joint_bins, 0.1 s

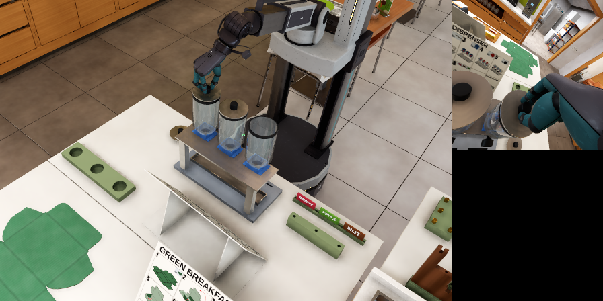R joints -7 109 187 -16 -76 26, 785 58 1176, 1 0 -100, 94 -33 1, 16, tips 14 30 122, 24 61 123, 6 61 123, -8 28 64, -17 31 57. Torso joints 654. Base. Camera 1637 780 2067, -55 -40 -73, -64 77 6

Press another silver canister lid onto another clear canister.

128 128 128 128 128 128 3 128 128 128 128 128 128 128 128 128 128 128 128 128 128 128 128 128 128 128
